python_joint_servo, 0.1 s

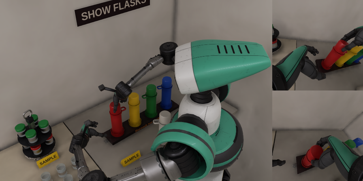R joints 91 45 -100 117 53 -103 145, 462 -178 215, 22 9 -97, 36 -93 -1, 49, tips 16 14 124, 25 78 125, 6 77 125, -10 43 56, -22 42 51. L joints 66 34 -88 78 135 -31 -7, 494 -47 151, -41 -71 -57, -87 50 0, 80, tips 15 1 124, 24 -94 126, 6 -94 125, -10 -40 66, -21 -39 59. Torso joints 383. Base. Camera -81 758 1116, 33 -73 -60, -92 -38 -3
right.servo_j([1.594, 0.779, -1.745, 2.049, 0.931, -1.797, 2.533])
right.gripper.move(0.049)
right.move_thumb(0.016, 0.014, 0.124)
right.move_index(0.025, 0.078, 0.125)
right.move_middle(0.006, 0.077, 0.125)
right.move_ring(-0.010, 0.043, 0.056)
right.move_little(-0.022, 0.042, 0.051)
left.servo_j([1.149, 0.587, -1.533, 1.359, 2.350, -0.541, -0.128])
left.gripper.move(0.080)
left.move_thumb(0.015, 0.001, 0.124)
left.move_index(0.024, -0.094, 0.126)
left.move_middle(0.006, -0.094, 0.125)
left.move_ring(-0.010, -0.040, 0.066)
left.move_little(-0.021, -0.039, 0.059)
torso.move(0.383)
base.move(0.000, 0.000, 0.000)

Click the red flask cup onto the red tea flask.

right.servo_j([1.605, 0.784, -1.729, 2.054, 0.947, -1.809, 2.523])
right.gripper.move(0.034)
right.move_thumb(0.018, 0.050, 0.115)
right.move_index(0.022, 0.060, 0.122)
right.move_middle(0.006, 0.060, 0.120)
right.move_ring(-0.011, 0.042, 0.056)
right.move_little(-0.021, 0.041, 0.051)
left.servo_j([1.149, 0.589, -1.533, 1.363, 2.349, -0.540, -0.128])
left.move_middle(0.006, -0.094, 0.126)
left.move_little(-0.021, -0.039, 0.060)
